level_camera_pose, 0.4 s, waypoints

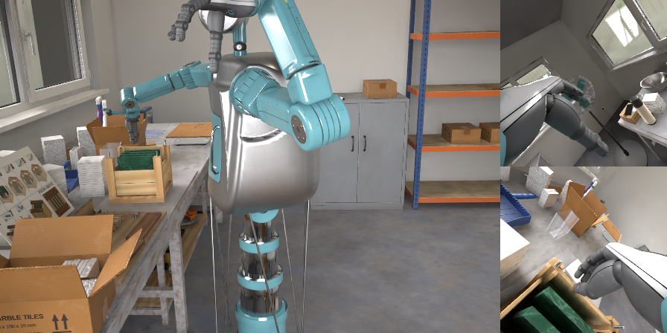R -518 450 2048, 1 100 2, -11 -2 99, 8, tips 14 34 125, 24 57 125, 6 57 125. L -90 35 832, -33 86 -40, 43 51 75, 96, tips 15 12 123, 21 -106 124, 4 -106 125. Base. Camera 666, -1 27 96, 100 3 0
R371613762501600502489498599008t500500500i500500500m500500500 L477509458467586460543551575096t500500500i500500500m500500500 B500500500

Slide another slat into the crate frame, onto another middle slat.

R370606751500600501448499585017t501496500i500506500m501506500
